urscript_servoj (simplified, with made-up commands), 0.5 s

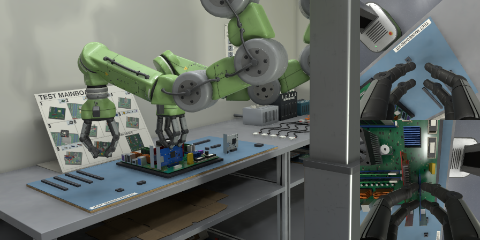R joints -34 2 48 61 120 148 -28, 454 60 959, -2 0 -100, -100 -3 2, 2, tips 19 -9 146, 18 9 146, -18 9 146, -18 -9 145. L joints 20 -24 80 56 121 147 -27, 446 334 989, 0 0 -100, 62 79 0, 15, tips 18 16 147, 18 -16 147, -18 -15 147, -18 15 146. Torso joints 792. Base. Camera -551 967 1258, 72 -68 -16, -69 -72 -4
right: servoj([-0.5986, 0.0390, 0.8455, 1.0661, 2.0998, 2.5866, -0.4809])
right: rq_move(251)
right: set_thumb([0.019, -0.009, 0.146])
right: set_index([0.018, 0.009, 0.146])
right: set_middle([-0.018, 0.009, 0.146])
right: set_ring([-0.018, -0.009, 0.145])
left: servoj([0.3555, -0.4172, 1.3897, 0.9861, 2.1129, 2.5582, -0.4795])
left: rq_move(224)
left: set_thumb([0.018, 0.016, 0.147])
left: set_index([0.018, -0.016, 0.147])
left: set_middle([-0.018, -0.015, 0.147])
left: set_ring([-0.018, 0.015, 0.146])
set_torso([0.792])
set_base([0.000, 0.000, 0.0000])

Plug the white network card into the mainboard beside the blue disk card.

right: servoj([-0.3662, -0.2364, 1.1243, 1.1039, 2.0024, 2.6881, -0.8020])
right: rq_move(226)
right: set_thumb([0.019, -0.015, 0.146])
right: set_index([0.018, 0.015, 0.147])
right: set_middle([-0.018, 0.015, 0.146])
right: set_ring([-0.018, -0.015, 0.146])
left: servoj([0.3561, -0.4159, 1.3876, 0.9865, 2.1145, 2.5565, -0.4787])
left: rq_move(225)
left: set_middle([-0.018, -0.015, 0.146])
